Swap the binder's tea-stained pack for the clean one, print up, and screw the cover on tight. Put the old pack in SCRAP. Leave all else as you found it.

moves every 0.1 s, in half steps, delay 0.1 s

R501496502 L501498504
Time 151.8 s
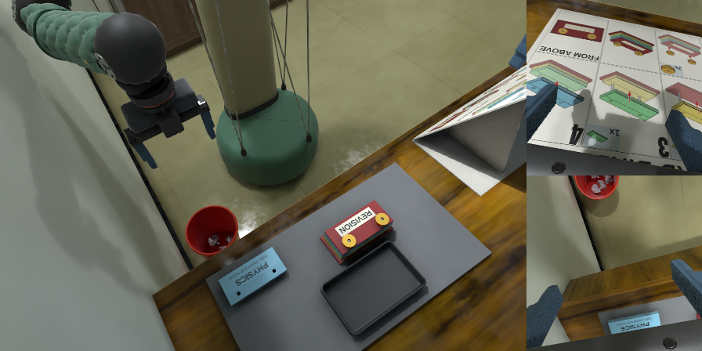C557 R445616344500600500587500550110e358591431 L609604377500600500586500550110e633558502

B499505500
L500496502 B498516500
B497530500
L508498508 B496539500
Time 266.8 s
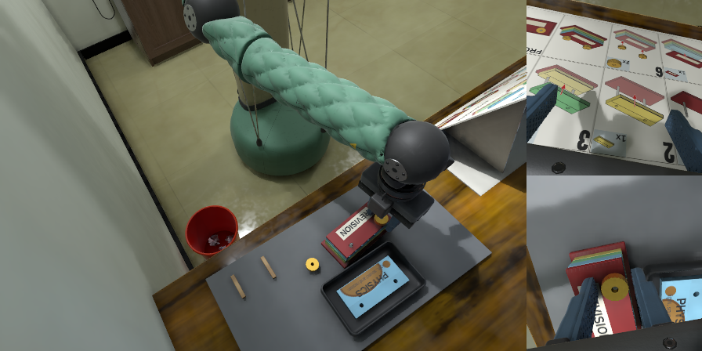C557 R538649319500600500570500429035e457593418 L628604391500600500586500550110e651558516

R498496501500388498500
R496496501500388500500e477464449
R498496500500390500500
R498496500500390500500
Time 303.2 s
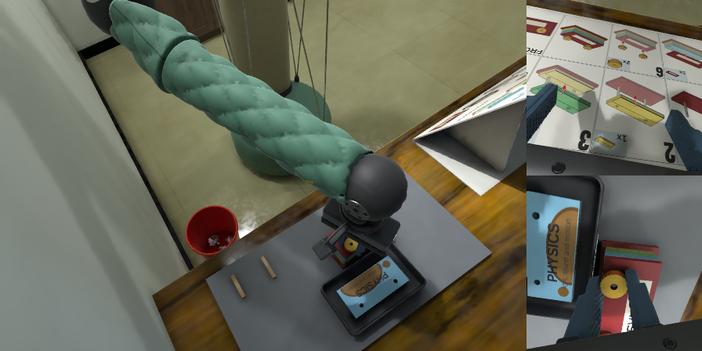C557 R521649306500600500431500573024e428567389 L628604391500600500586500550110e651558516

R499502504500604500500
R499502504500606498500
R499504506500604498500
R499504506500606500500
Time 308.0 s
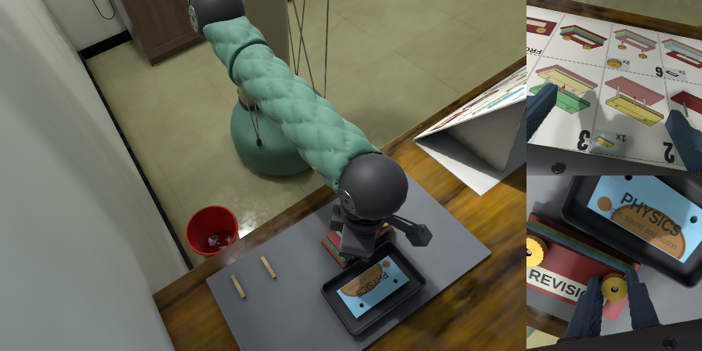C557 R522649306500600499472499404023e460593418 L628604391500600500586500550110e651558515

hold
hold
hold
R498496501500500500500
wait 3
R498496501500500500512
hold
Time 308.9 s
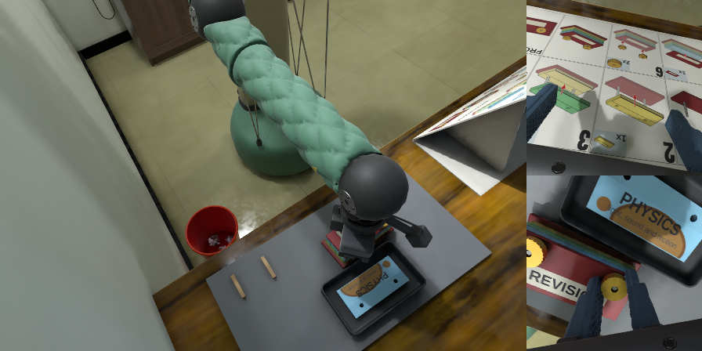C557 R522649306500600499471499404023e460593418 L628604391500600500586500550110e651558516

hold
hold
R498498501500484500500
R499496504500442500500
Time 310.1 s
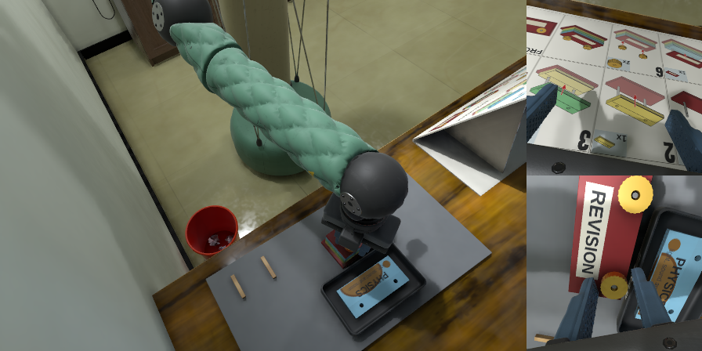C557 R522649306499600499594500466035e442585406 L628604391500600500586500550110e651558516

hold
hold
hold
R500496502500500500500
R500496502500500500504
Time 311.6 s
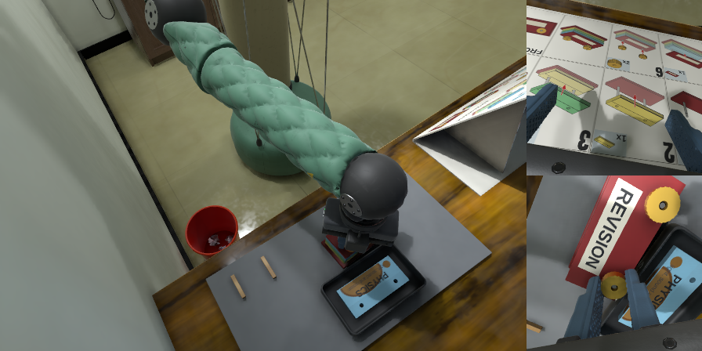C557 R521649306500600499596500473024e443585406 L628604391500600500586500550110e651558515

R499504504500530498500
R499504504500524498500
R499504504500516500500
R498496501500494500500
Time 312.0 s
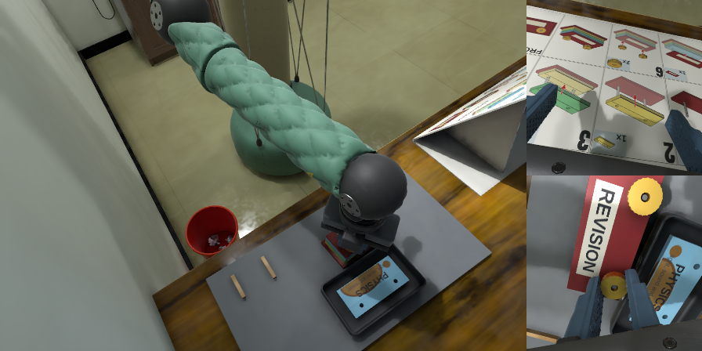C557 R522649306500600500590500456024e444586408 L628605391500600500586500550110e651558515

hold
hold
hold
hold
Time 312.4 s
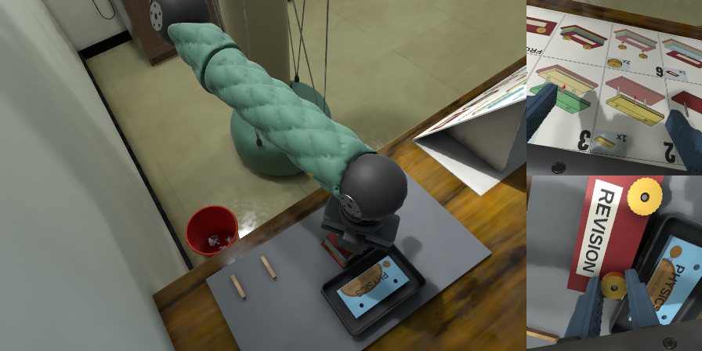C557 R521649306500600500591500458023e444586408 L628604391500600500586500550110e651558515

R499496504500500500521
hold
hold
hold
R498490501
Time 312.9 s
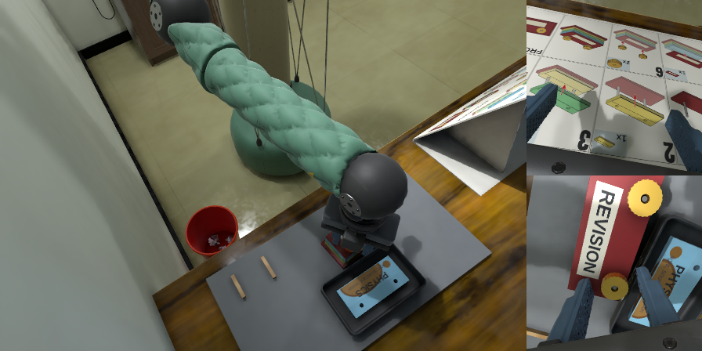C557 R522649306500600500591500458044e444586408 L628604391500600500586500550110e651558516

R498476501
R498456501
R497440505
R493428513500500500536
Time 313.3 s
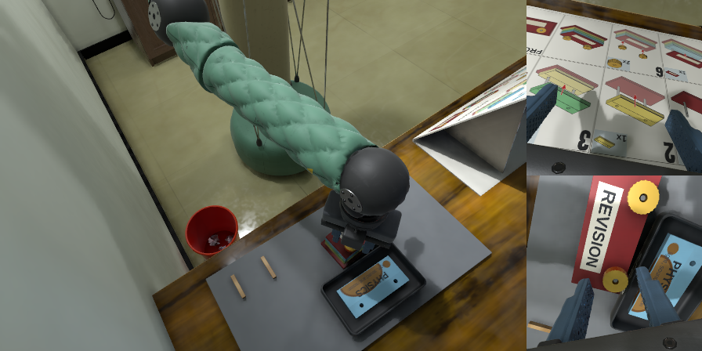C557 R521644306500600500591500458044e443586407 L628604391500600500586500550110e651558516

R488422522
R483422529
R480426530
R483440527
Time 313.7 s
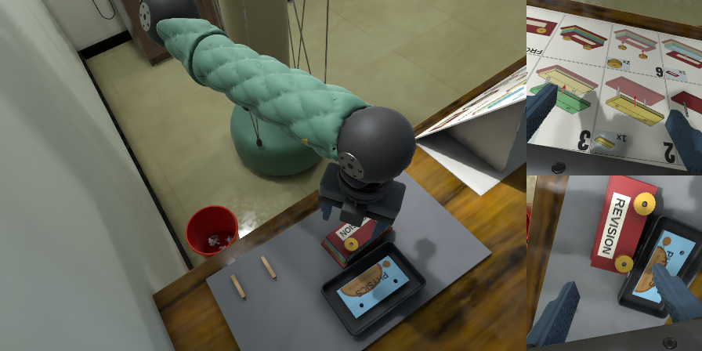C557 R519629310500600499591500458081e438587408 L628604391500600500586500550110e651558516

R486456523
R490472516e498492491
R496486507
hold
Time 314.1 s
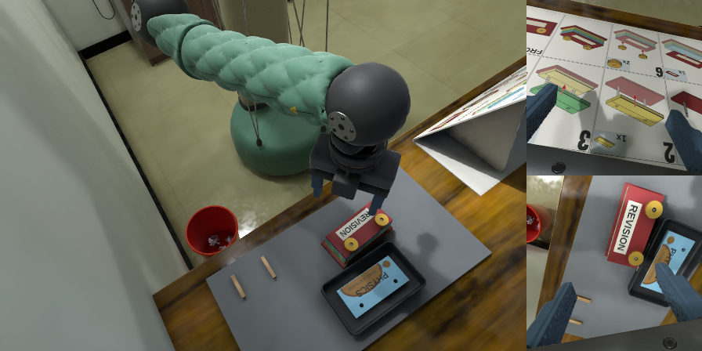C557 R516619315500600499591500458080e433587409 L628604391500600500586500550110e651558515

hold
hold
hold
hold
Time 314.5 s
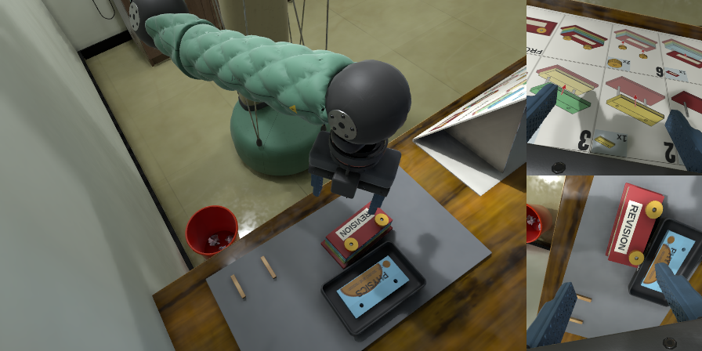C557 R516619315500600500591500458080e433587409 L628604391500600500586500550110e651558515

R498496501
hold
hold
hold
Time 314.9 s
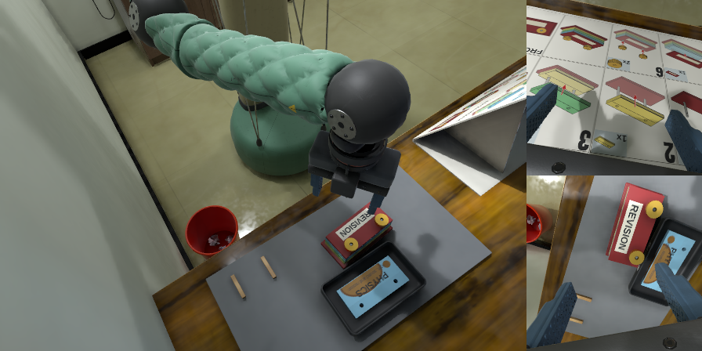C557 R516619315500600500591500458080e433587409 L628604391500600500586500550110e651558515

hold
hold
hold
hold
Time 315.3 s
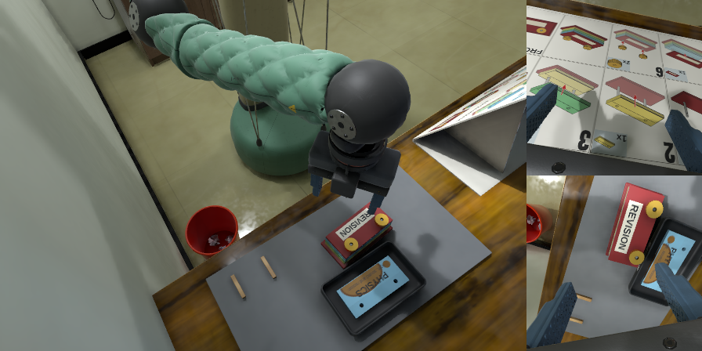C557 R516619315500600500591500458080e433587409 L628604391500600500586500550110e651558515

done
